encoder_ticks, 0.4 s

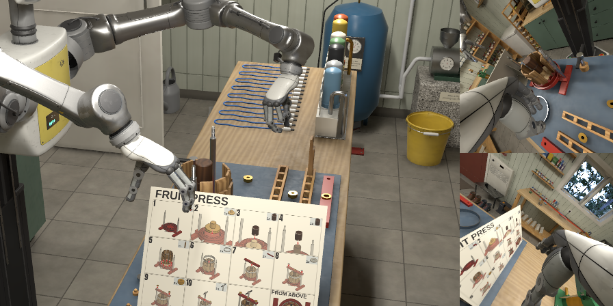R joints -5 134 -4 129 85 -28 57, 536 -426 362, 0 0 -100, 100 0 0, 104, tips 9 -10 133, 25 112 135, 7 113 135, -11 113 131. L joints 94 50 -86 71 132 -77 -95, 721 193 276, 24 4 -97, 56 81 17, 22, tips 15 -30 134, 25 -68 136, 7 -68 135, -11 -44 71. Torso joints 833. Base. Camera 898 -1660 1110, -15 88 -45, 98 18 2
1988,3573,1999,3520,3017,1728,2696,104,9,-10,133,25,112,135,7,113,135,-11,113,131,3116,2621,1071,2858,3550,1174,972,22,15,-30,134,25,-68,136,7,-68,135,-11,-44,71,833,0,0,2048

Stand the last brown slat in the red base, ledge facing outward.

1987,3573,2000,3520,3016,1729,2697,104,9,-10,133,25,112,135,7,113,135,-11,113,131,3161,2720,963,2939,3471,1437,1354,22,15,-30,134,25,-68,135,7,-68,135,-11,-44,71,834,0,0,2048
